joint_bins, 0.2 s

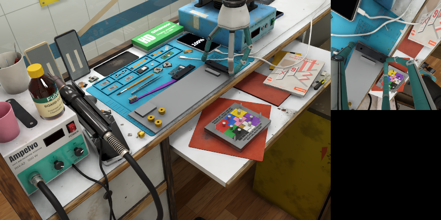R joints 140 37 -109 82 -69 92 41, 680 -156 805, -3 -1 -100, -100 0 3, 68, tips 0 -107 195, 6 3 200, -6 4 200. Torso joints 77. Base. Camera 235 498 1339, 57 -49 -65, -70 -71 -8

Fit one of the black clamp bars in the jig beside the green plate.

128 128 128 128 128 128 128 93 128 130 129 128 128 128 128 128 128 128 128 128 128
